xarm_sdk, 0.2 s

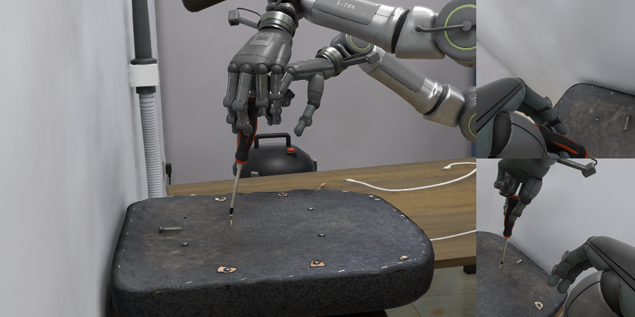R 828 -83 374, 27 41 -87, 70 54 47, 44, tips 18 24 148, 28 86 149, 8 86 149, -12 48 79, -26 47 71. L 872 164 421, 8 7 -99, -26 -96 -9, 20, tips 16 -36 147, 29 -73 149, 8 -75 149, -12 -51 66, -26 -50 60. Camera 677 1450 672, 16 -96 -23, -99 -15 -4
right.set_servo_cartesian([828.3, -82.7, 374.2, 151.7, -8.4, 131.8])
right.set_gripper_position(329)
right.move_thumb(18.0, 24.5, 147.8)
right.move_index(28.3, 86.5, 148.7)
right.move_middle(7.6, 86.4, 149.1)
right.move_ring(-11.6, 48.1, 78.6)
right.move_little(-25.6, 46.6, 71.1)
left.set_servo_cartesian([872.2, 163.7, 421.4, -174.7, -3.1, -15.3])
left.set_gripper_position(151)
left.move_thumb(16.2, -36.0, 147.4)
left.move_index(28.7, -72.7, 148.6)
left.move_middle(7.6, -75.4, 149.0)
left.move_ring(-12.0, -51.5, 66.3)
left.move_little(-26.2, -49.8, 60.1)

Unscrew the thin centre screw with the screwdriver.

right.set_servo_cartesian([828.8, -82.3, 373.9, 151.8, -8.4, 131.8])
right.set_gripper_position(330)
right.move_thumb(17.9, 24.3, 147.8)
right.move_middle(7.6, 87.1, 148.4)
right.move_ring(-11.6, 48.2, 77.8)
right.move_little(-25.4, 46.6, 71.2)
left.set_servo_cartesian([871.9, 164.4, 416.4, -174.8, -2.8, -15.1])
left.set_gripper_position(41)
left.move_thumb(25.1, -62.0, 138.4)
left.move_index(26.4, -61.6, 145.1)
left.move_middle(6.9, -60.8, 143.0)
left.move_ring(-12.5, -51.4, 66.7)
left.move_little(-25.7, -49.8, 60.1)
